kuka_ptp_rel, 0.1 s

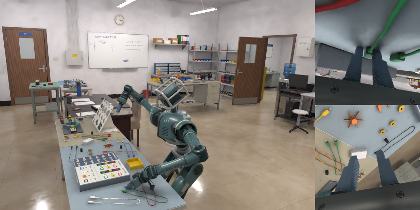R joints 151 72 -109 116 -74 98 -104, 386 -329 321, 43 1 -90, 49 84 24, 30. L joints 83 77 -104 97 -50 31 -59, 513 329 15, 51 -57 -64, 75 66 1, 16. Torso joints 293. Base. Camera 919 1572 846, -42 -88 -23, -91 42 2

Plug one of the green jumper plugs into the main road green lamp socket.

L: PTP_REL {A1 -0.15, A2 -0.01, A3 0.15, A4 -0.13, A5 0.44, A6 0.19, A7 -0.40}
L: GRIP(0.4)
